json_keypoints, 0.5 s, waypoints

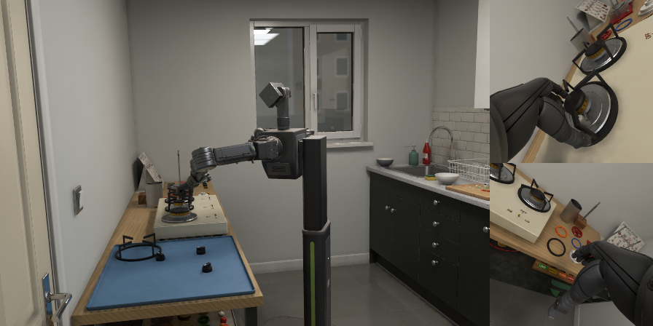R 422 -398 257, -1 0 -100, 97 25 -1, 81, tips 13 -11 103, 18 89 104, 3 90 105, -10 91 102, -23 86 87. L 552 146 132, 21 -6 -98, -93 29 -22, 45, tips 13 1 104, 12 -79 105, 5 -36 62, -8 -34 55, -18 -33 48. Base. Camera -524 2018 609, 36 -92 -14, -93 -36 -3
{"right": {"points": [423.5, -398.1, 376.6, 373.8, -410.8, 257.1, 471.1, -385.3, 256.2], "thumb": [12.9, -11.0, 103.1], "index": [17.6, 89.2, 103.8], "middle": [3.3, 90.3, 104.7], "ring": [-10.1, 90.6, 102.0], "little": [-23.2, 86.4, 86.5]}, "left": {"points": [526.9, 153.6, 249.2, 521.4, 155.5, 125.0, 582.4, 136.5, 139.2], "thumb": [12.7, 0.5, 104.5], "index": [12.1, -78.7, 105.3], "middle": [5.5, -36.2, 61.9], "ring": [-8.0, -34.1, 54.8], "little": [-18.2, -33.2, 47.8]}, "base": [0.0, 0.0, 0.000]}

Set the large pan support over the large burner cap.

{"right": {"ring": [-10.0, 90.6, 102.0], "little": [-23.8, 88.8, 84.9]}, "left": {"points": [539.9, 178.4, 296.4, 532.4, 181.2, 171.7, 596.9, 159.3, 186.8], "thumb": [12.7, 3.5, 104.5], "index": [13.1, -81.7, 105.3], "middle": [5.5, -36.4, 61.3], "ring": [-8.0, -34.2, 55.2], "little": [-18.2, -33.2, 49.8]}}
